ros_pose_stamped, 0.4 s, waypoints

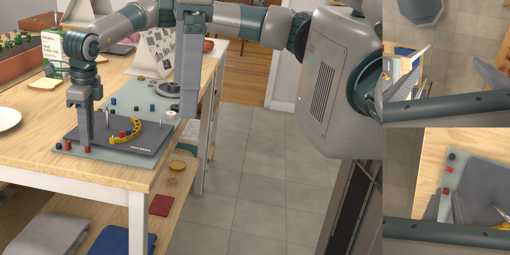R 678 -140 51, 0 0 -100, -19 -98 0, 25. L 459 243 352, 0 0 -100, 0 100 0, 128. Base. Camera 514 784 565, -12 -88 -45, -99 9 7
right_pose: {position: {x: 0.6777, y: -0.1400, z: 0.0512}, orientation: {x: -0.995, y: 0.097, z: 0.000, w: 0.001}}
right_gripper: {position: 0.0247}
left_pose: {position: {x: 0.4590, y: 0.2433, z: 0.3524}, orientation: {x: 0.001, y: -1.000, z: 0.000, w: 0.001}}
left_gripper: {position: 0.1280}
base: {forward: 0.0000, left: 0.0000, turn_left: 0.000}

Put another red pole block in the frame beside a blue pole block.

right_pose: {position: {x: 0.6774, y: -0.1398, z: 0.0598}, orientation: {x: -0.973, y: -0.232, z: 0.001, w: 0.001}}
left_pose: {position: {x: 0.4593, y: 0.2434, z: 0.3525}, orientation: {x: 0.001, y: -1.000, z: 0.000, w: 0.001}}
base: {forward: 0.0000, left: -0.0001, turn_left: 0.000}
